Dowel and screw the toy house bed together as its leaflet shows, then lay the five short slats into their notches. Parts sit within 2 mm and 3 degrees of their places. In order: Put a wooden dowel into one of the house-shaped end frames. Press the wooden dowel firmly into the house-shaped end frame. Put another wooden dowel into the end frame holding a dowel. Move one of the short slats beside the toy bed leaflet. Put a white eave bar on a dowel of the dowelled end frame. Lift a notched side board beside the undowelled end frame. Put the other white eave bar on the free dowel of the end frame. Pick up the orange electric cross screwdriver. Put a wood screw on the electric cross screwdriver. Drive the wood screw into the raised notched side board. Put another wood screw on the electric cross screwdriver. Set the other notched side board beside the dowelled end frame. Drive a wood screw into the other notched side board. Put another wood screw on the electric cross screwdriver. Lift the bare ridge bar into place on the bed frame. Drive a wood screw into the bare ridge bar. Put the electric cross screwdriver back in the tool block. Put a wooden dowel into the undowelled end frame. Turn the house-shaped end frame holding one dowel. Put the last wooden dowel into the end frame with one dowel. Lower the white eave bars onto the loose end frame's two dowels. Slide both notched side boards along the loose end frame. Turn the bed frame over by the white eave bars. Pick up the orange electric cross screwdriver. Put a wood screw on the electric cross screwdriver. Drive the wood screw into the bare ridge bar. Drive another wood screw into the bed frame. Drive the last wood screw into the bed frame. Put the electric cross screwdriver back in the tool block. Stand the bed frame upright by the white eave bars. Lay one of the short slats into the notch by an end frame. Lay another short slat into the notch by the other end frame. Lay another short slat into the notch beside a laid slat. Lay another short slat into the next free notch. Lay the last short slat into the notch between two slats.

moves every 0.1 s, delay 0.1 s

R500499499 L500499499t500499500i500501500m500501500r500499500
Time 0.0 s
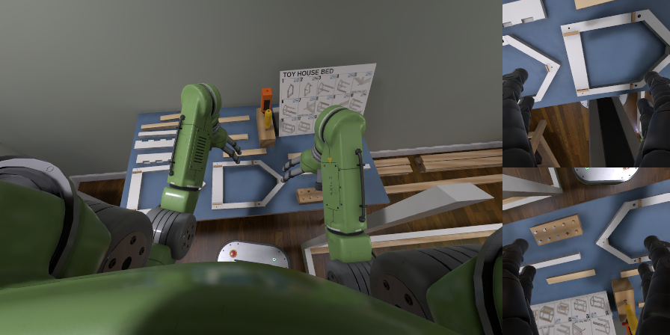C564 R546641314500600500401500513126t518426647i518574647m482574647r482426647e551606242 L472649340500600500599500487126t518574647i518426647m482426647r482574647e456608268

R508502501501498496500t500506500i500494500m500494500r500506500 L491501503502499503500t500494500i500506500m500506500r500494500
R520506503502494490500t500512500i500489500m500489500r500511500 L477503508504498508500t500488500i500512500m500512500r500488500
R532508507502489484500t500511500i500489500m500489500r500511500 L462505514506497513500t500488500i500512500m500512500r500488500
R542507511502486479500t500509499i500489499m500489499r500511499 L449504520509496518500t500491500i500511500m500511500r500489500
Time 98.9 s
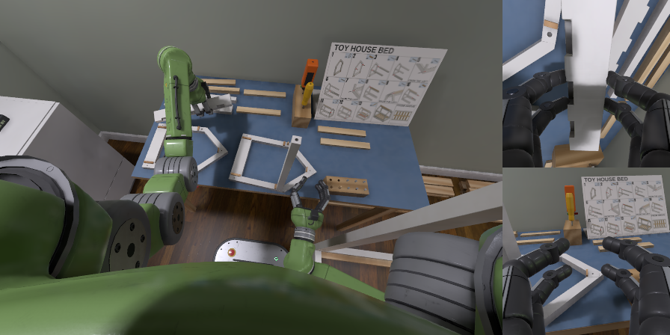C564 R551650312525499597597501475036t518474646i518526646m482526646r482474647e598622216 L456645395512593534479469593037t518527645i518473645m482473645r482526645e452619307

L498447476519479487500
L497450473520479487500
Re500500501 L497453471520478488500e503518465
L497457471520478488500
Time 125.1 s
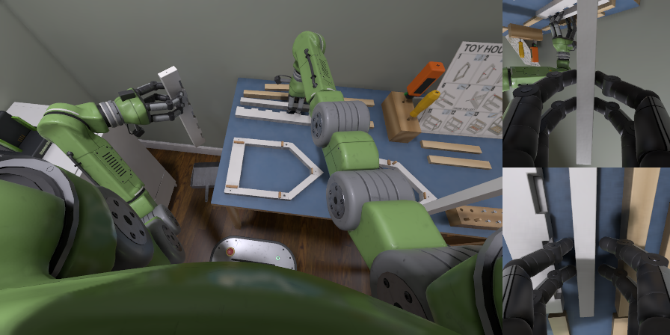C564 R546653399502600505514494599029t518478646i518523647m482522647r482480646e548582319 L450600357577525559439500579010t518512645i518486646m482486645r482513645e438633274

Rt500508500i500492500m500492500r500507501
Rt500504500i500497500m500497500r500501500 L501499499
Rt500511496i500483494m500483494r500517494
Rt500525487i500464479m500463479r500536479
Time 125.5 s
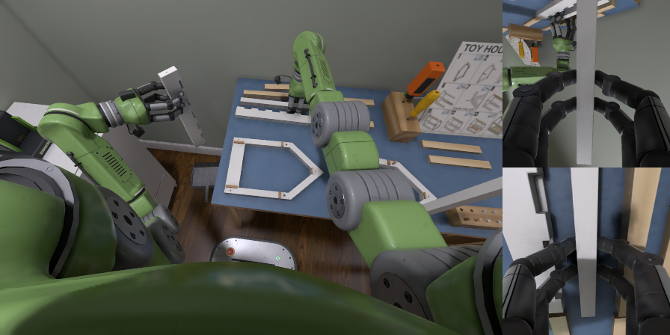C564 R546653399502600505514495599019t518483646i518518646m482518646r482483646e548582319 L450600357577525559439500579010t518512645i518486646m482486645r482513645e438633274

Rt500537475i500449460m500449460r500550460
Rt500538474i500449459m500449458r500551458
Rt500537475i500450460m500450459r500550459
hold
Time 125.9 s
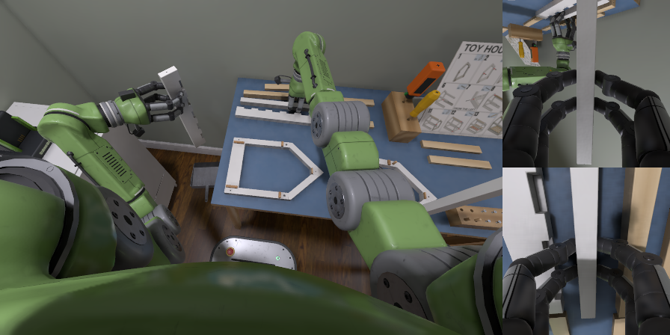C564 R546653399502600505514495599015t518485645i518516645m482516645r482485645e548582319 L450600357577525559439500579010t518512645i518486646m482486645r482513645e438633274

Rr500549460
hold
R500497498
R500484498
R502468499500497499500
R508457501498488494500
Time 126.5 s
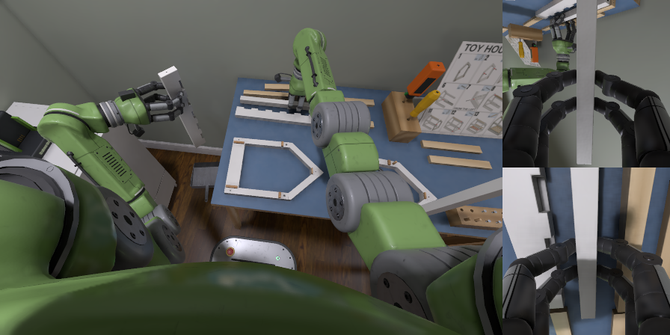C564 R546649399502600505514494599015t518485645i518516645m482516645r482485645e548582318 L450600357577526559439500579010t518512645i518486646m482486645r482513645e438633273

R515451503496479488500
R524448502494475486500
R532448499493474486500
R539450494491474486500e505478503
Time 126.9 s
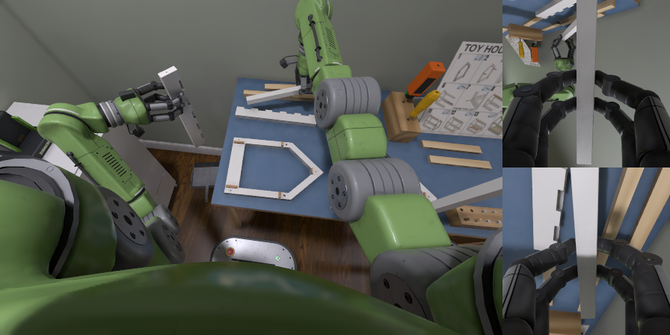C564 R556626400520598501478503597015t518485645i518516645m482516645r482485645e548567322 L450600357577525559439500579010t518512645i518486646m482486645r482513645e439633274

R542453489490475486500e507488501 Le501498500
R545457484489475486500
R546461481487475487500
R546467477485475487500
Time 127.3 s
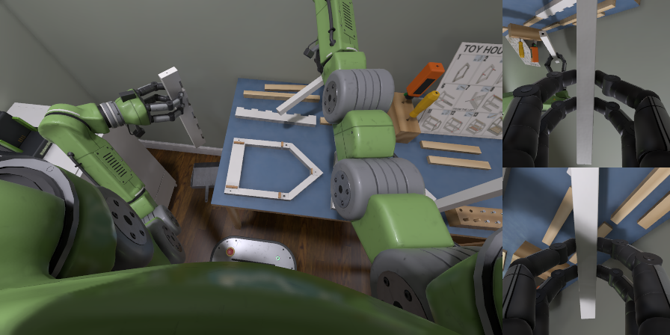C564 R572610396537593498449522583015t518485645i518516645m482516645r482485645e550565321 L450600357577525559439500579010t518512645i518486646m482486645r482513645e439633273

R545470476485476487500
R545475473483477487500e509512488
R543478471482477487500e508510486 Le500500500
R541483469480478487500e507516484
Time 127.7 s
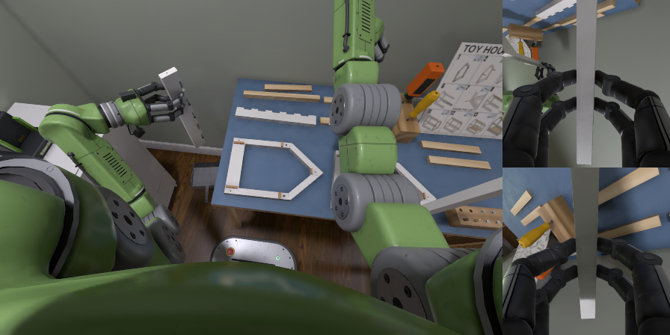C564 R594596384557582494429552548015t518485645i518516645m482516645r482485645e555571314 L450600357577525559439500579010t518512645i518486646m482486645r482513645e439633273

R538487469479479487500e507527486 Le500500501
R536491469478479487500e506534486 Le501499500
R534495467477480488500
R530499466476482488500
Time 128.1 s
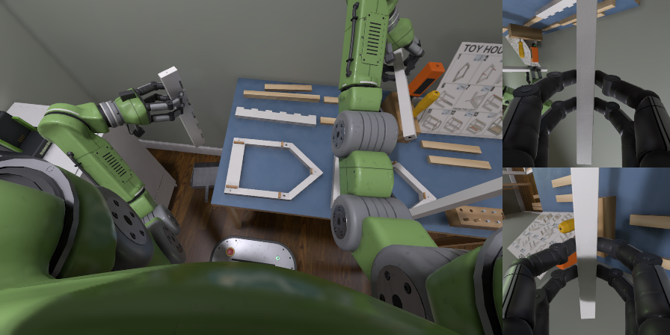C564 R610591371573568491432573505015t518485645i518516645m482516645r482485645e558583307 L450600357577526559439500579010t518512645i518486646m482486645r482513645e438633273

R528502467476483488500
R525506467475484488500
R522509467474486488500
R518512467473488488500
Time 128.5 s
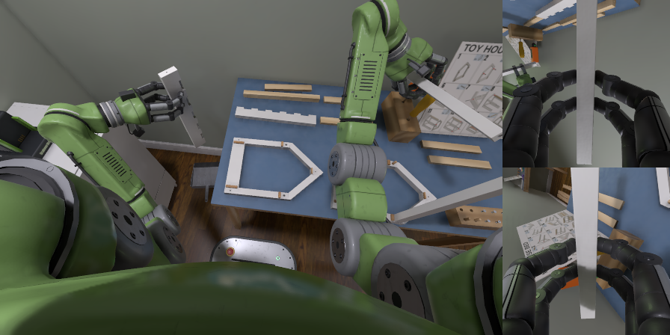C564 R619593359584554489446577467015t518485645i518516645m482516645r482485645e559595300 L450600357577526559439500579010t518512645i518486646m482486645r482513645e438633274

R515515468472489489500
R511518469471490490500
R508522470470491490500
R505525472470493490500
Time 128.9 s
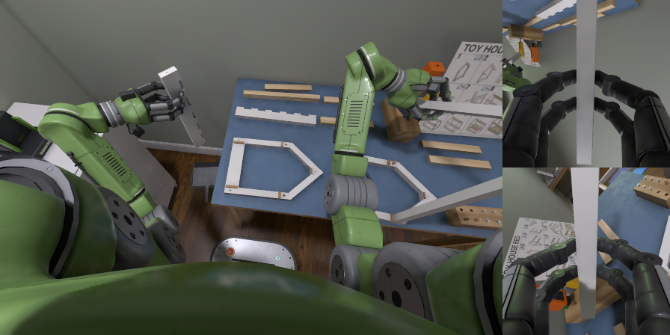C564 R626600344594532485468558425015t518485645i518516645m482516645r482485645e557611283 L450600357577526559439500579010t518512645i518486646m482486645r482513645e438633274

R503526473470496490500
R500528477470498491500
R497529480471499492500
R496526485474501494500
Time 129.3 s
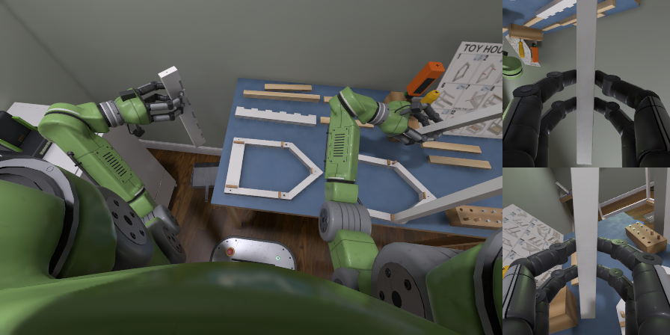C564 R626612334597512480478523405015t518485645i518516645m482516645r482485645e555619271 L450600357577526559439500579010t518512645i518486646m482486645r482513645e438633274

R497522490477502495500
R498520495485502497500
R499519497492502498500
R500511498
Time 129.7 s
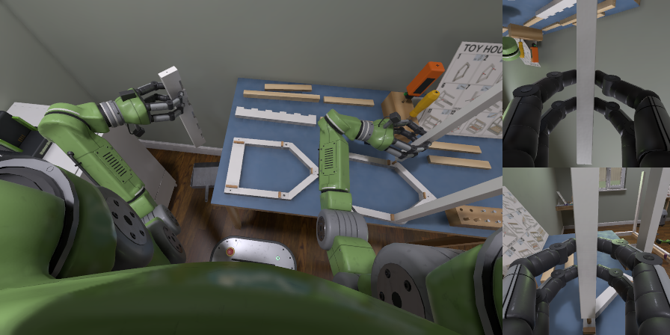C564 R625620332597502476476501403015t518485645i518516645m482516645r482485645e555621270 L450600357577526559439500579010t518512645i518486646m482486645r482513645e438633274

R501504499
hold
hold
hold
Lt499465477i501551451m501551454r501452463
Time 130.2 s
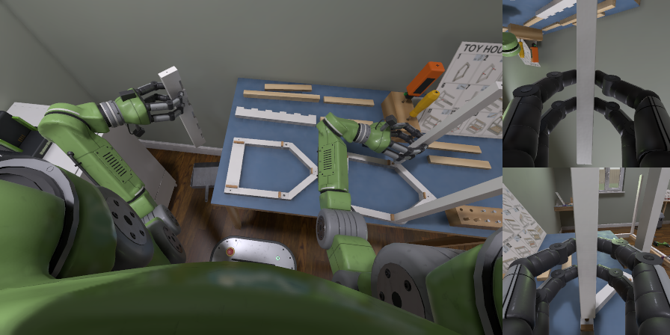C564 R625622332597501475475500403015t518485645i518516645m482516645r482485645e555622270 L450600357577526559439500579010t518512645i518486646m482486645r482513645e438633274

R501499500500501500500
R502500501500504500500
R502501501500504501500
R501502500
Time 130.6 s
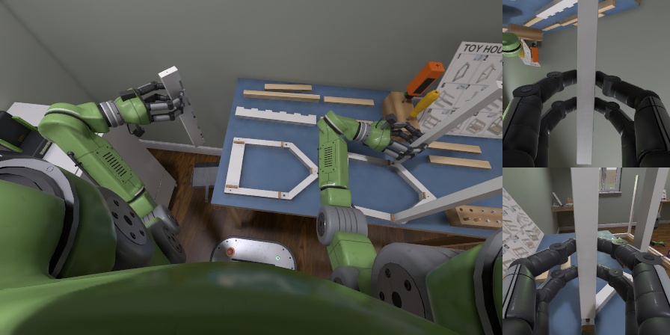C564 R625622332596501472472500404015t518485645i518516645m482516645r482485645e555621272 L450600357577526559439500579010t517513645i518486645m482486645r482513645e438633274

R500502499500501500500
R500502498
R501503499500500500500
R501505499
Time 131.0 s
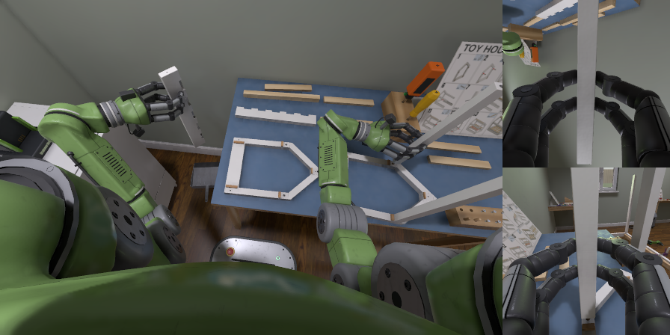C564 R626624332596501471471500404015t518485645i518516645m482516645r482485645e556621274 L450600357577526559439500579010t517513645i518486645m482486645r482513646e438633274

R500504499
R500504499
R500504499
hold
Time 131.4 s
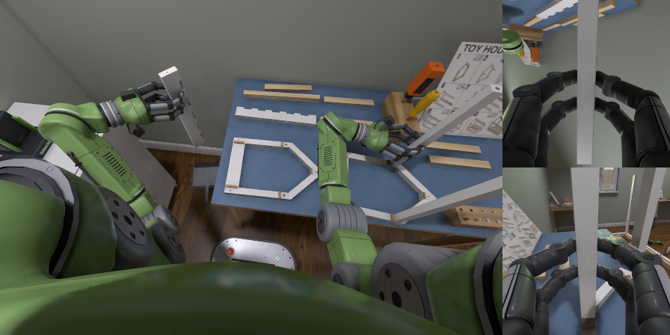C564 R626625332596501471471500404015t518485645i518516645m482516645r482485645e556621274 L450600357577525559439500579010t517513645i518486645m482486645r482513646e439633274

hold
R500506499
R500509499
R500512499
R500514499t500536476m500450459r500549462
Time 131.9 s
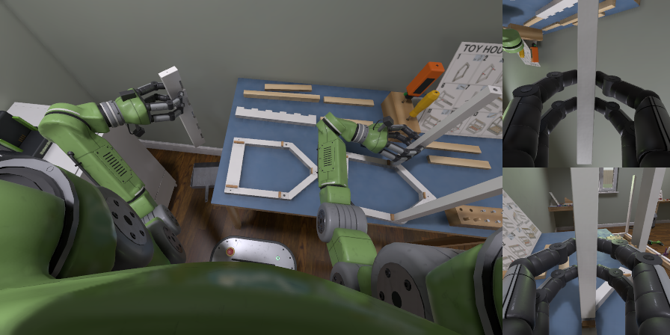C564 R626626332596500471471500404015t518485645i518516645m482516645r482485645e556622274 L450600357577525559439500579010t517513645i518486645m482486645r482513646e439633274

R500516499
R500518499t500536475r500550459
R501520499 Lt501464476i500551452
R501521499
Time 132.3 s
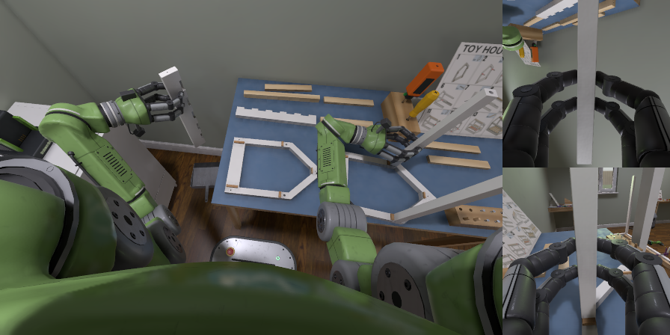C564 R626628333596500470470501404015t519485645i518516645m482516645r482485645e557622275 L450600358577525559439500579010t517513645i518486645m482486645r482513646e439633275

R500520499
hold
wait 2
R500519499
R501520499
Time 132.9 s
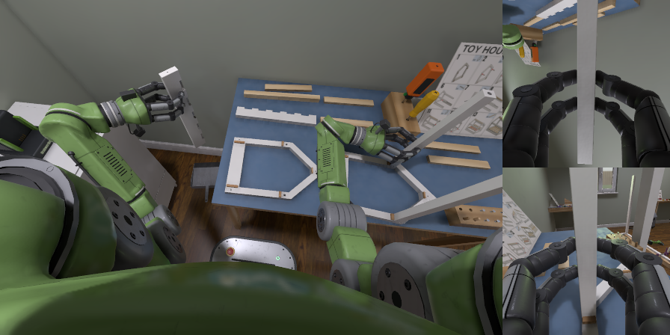C564 R626628333596499470470501404015t520485645i518516645m482516645r482485645e557622276 L451600358577525559439500579010t518513645i518486645m482487645r482513646e439633275

hold
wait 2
R500520499
R500521499
hold
